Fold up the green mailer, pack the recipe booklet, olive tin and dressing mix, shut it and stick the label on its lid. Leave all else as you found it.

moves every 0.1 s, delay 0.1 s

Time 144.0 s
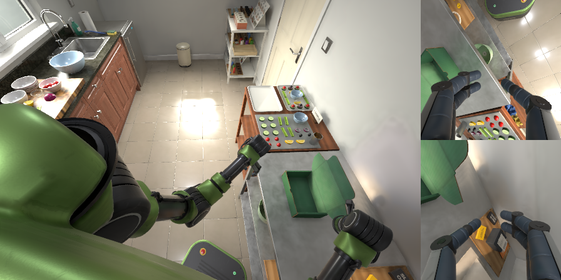C554 R636670277582557504556423469033t500474645i512524647m488524646e549659209 L550701350528595487425531559034t500526645i512475647m488475647e483652291 E529553

B481483540
B488489526
L499501502
hold
hold
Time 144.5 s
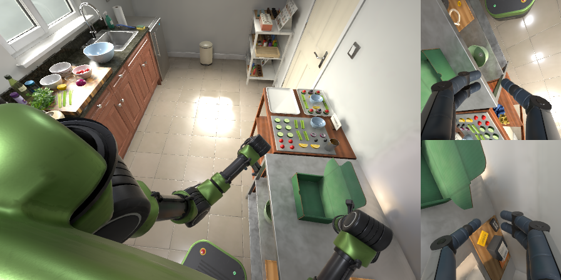C554 R635670277582557504556423469033t500474645i512524647m488524646e548658209 L550701350528595487425530559034t500526645i512475647m488475647e483652291 E529553

hold
hold
hold
hold
hold
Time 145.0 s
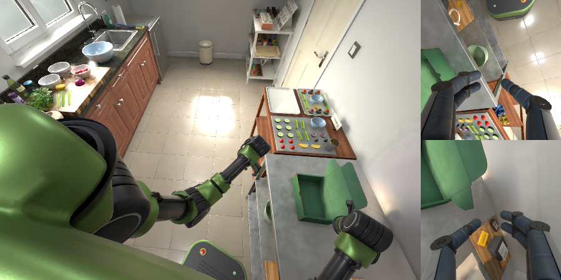C554 R635670276582557504556423469033t500474645i512524647m488524646e548658208 L550701350528595487425530559034t500526645i512475647m488475647e483652291 E529553

hold
hold
hold
hold
hold
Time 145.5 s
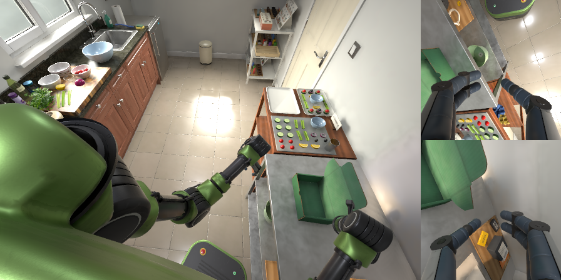C554 R636670276582557504556423469033t500474645i512524647m488524646e548658208 L550701350528595487425531559034t500526645i512475647m488475647e483652290 E529553

E498500
E485500
E461499
E428499
E396498
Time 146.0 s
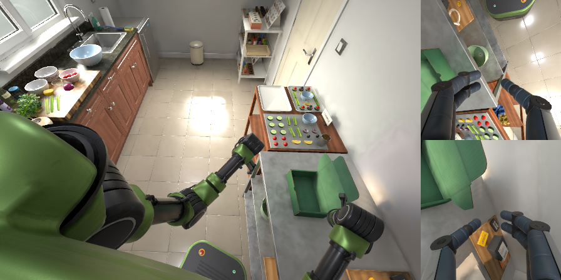C553 R625670300580557518560423480033t500474645i512524647m488524646e551659217 L528701357530595492416530545034t500526645i512475647m488475647e472652286 E519553

E368498
E349498
E340498
E341498
E353498
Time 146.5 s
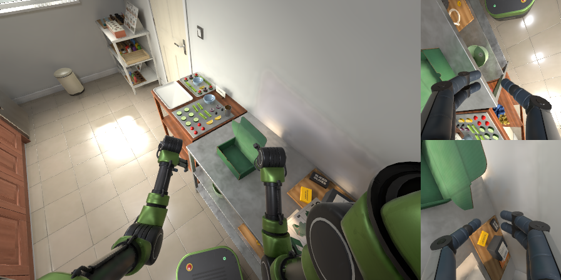C553 R551670364549557566559423524033t500474645i512524647m488524646e548659254 L440701345528595513407530480034t500526645i512475647m488475647e443653255 E479552

E375498
E404498
E440499
hold
hold
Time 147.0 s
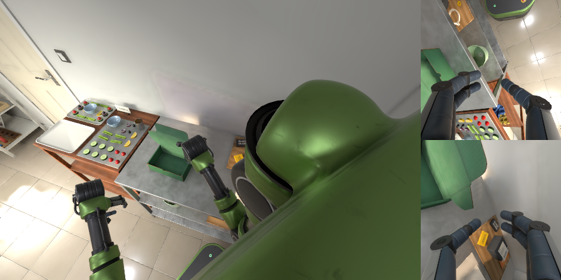C552 R482670373512557581541423549033t500474645i512524647m488524646e531659274 L393701303519595525427530439034t500526645i512475647m488475647e438653226 E451552

hold
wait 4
Rt500491502i500509502m500509502
Rt500467502i500532502m500531502
Rt500446494i500555494m500555495
Rt500439484i500560487m500560487
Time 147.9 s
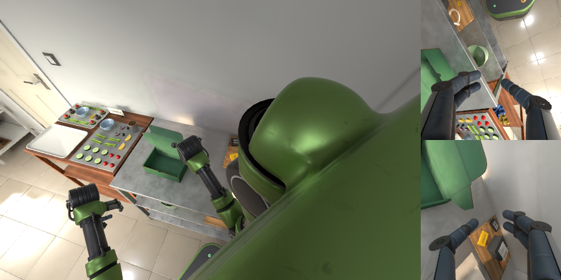C552 R480670373511557581540423549069t500456648i512542650m488542649e531659274 L392701302518595525428530438034t500526645i512475647m488475647e438653225 E450552

Rt500451479i500546482m500547482
Ri500529483m500530483
hold
hold
R513504505500507503500t500502501i500497502m500498501
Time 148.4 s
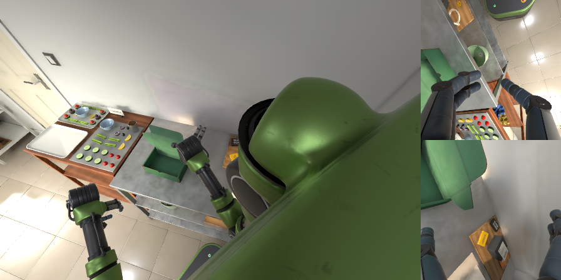C552 R480670373511557581540423549126t500398627i512599631m488601629e531659274 L392701302518595525428530438034t500526645i512475647m488475647e438653225 E450552

R527508511501515506500t500511508i500488508m500487509
R537512515501521509500t500512508i500487508
R540513516501523509500t500511508i500488508m500488508
R540514516501523509500t500509506m500492505
R540514517501523509500t500507504i500495503m500501498
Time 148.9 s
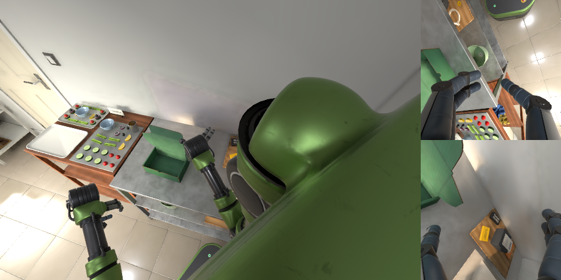C552 R492674378524559577557427538126t500410636i512586639m488588638e531659272 L392701302518595525428530438034t500526645i512475647m488475647e438653225 E450552

R539514517501523509500t500515507i500490505m500496501
R538513517501523509500t500503501i500497501m500496502
R538513516501523509500t500506503i500495502m500490505
R538513516501523509500t500497500i500502500m500496504
R539513515501523509500t500496498i500504498m500501500
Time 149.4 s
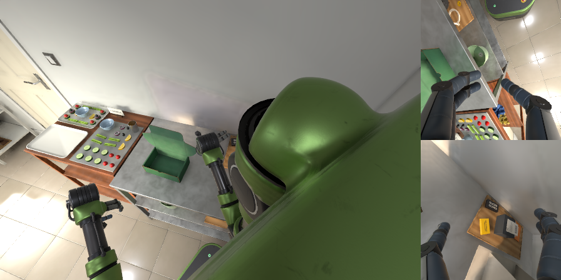C552 R508680385540562567575436515126t500420641i512579643m488581641e529659273 L392701302518595525428530438034t500526645i512475647m488475647e438653225 E450552

R539514515501523509500t500495498
R538513515502523509500
R538513515502523510500
R539513514502523510500
R540512514501522509500
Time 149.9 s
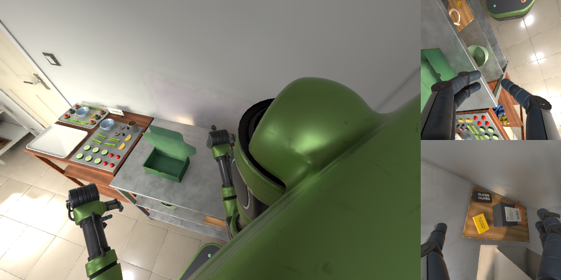C552 R524686392551568553584447487126t500415640i512583641m488584641e526659278 L392701302518595525428530438034t500526645i512475647m488475647e438653225 E450552

R540512513501522509500
R540512513501522509500
R540512511502523509500
R541512511502523509500
R541512509502523510500
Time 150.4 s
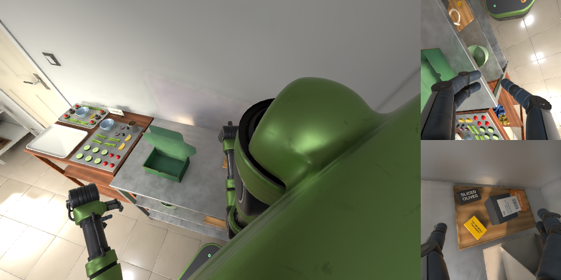C552 R541692397556574536581459459126t500415640i512584641m488584641e526659285 L392701302518595525428530438034t500526645i512475647m488475647e438653225 E450552

R542511509502523510500
R542511507502523510500
R543511507501522509500
R543512505501522509500
R543512504502522510500
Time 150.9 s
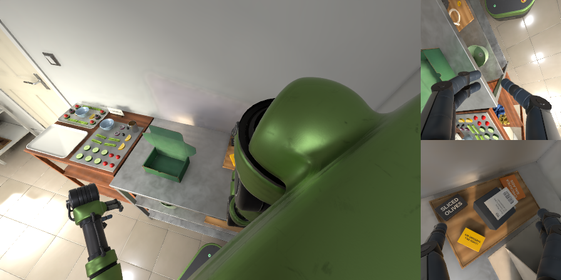C552 R558698401554582520569471434126t500415640i512584641m488584641e528658294 L392701302518595525428530438034t500526645i512475647m488475647e438653225 E450552

R542512503502523510500
R542512502502523510500
R542512501502523509500
R543512500502522509500
R542513499502522510500
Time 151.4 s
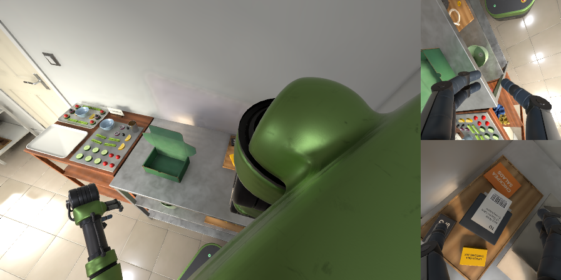C552 R575703402546589505547481414126t500415640i512584641m488584641e533656302 L392701302518595525428530438034t500526645i512475647m488475647e438653225 E450552

R542513499502522510500
R541515498503522510500
R541516498503522509500
R540516498504523509500
R539516498504523509500
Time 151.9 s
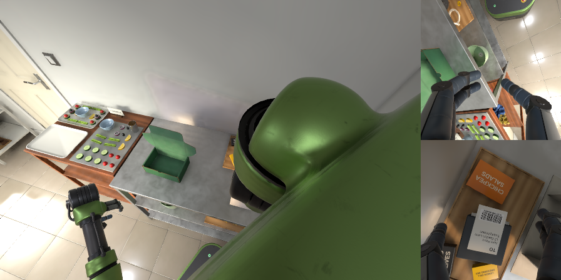C552 R594711402531595495516489402126t500415640i512584641m488584641e541653310 L391701302518595525428530438034t500526645i512475647m488475647e437653225 E450552

R537517498504522510500
R536518499504522510500
R535519501505522509500
R535519502506522509500
R533520504507522508500
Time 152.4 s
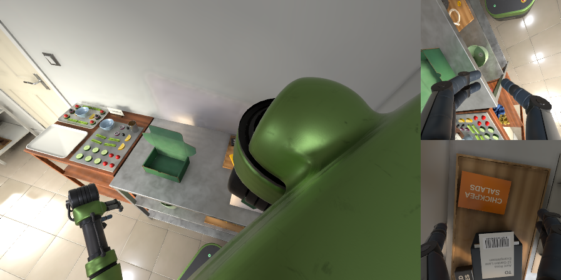C552 R607718402516598493488495401126t500415640i512584641m488584641e551648318 L391701302518595525428530438034t500526645i512475647m488475647e437653225 E450552

R530518505507521508500
R520513503506515505500
R511506501
hold
hold
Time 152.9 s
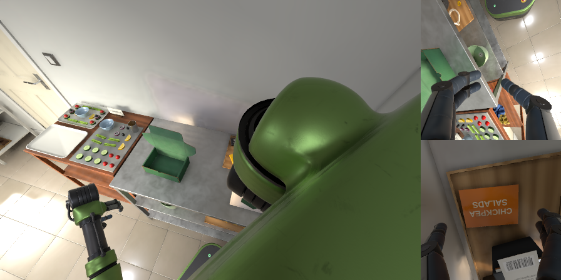C552 R616725404507600498467500406126t500415640i512584641m488584641e557643322 L391701302518595525428530438034t500526645i512475647m488475647e437653224 E450552

R500498499500500500500
hold
R500499499
hold
R498506498
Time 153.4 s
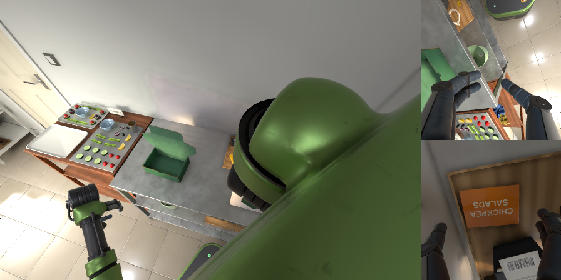C552 R616724404507600498466500406126t500415640i512584641m488584641e557643322 L391701302518595525428530438034t500526645i512475647m488475647e437653225 E450552

R496517498501499501500
R495527498501499502500
R496531498
R499528499
R500523498
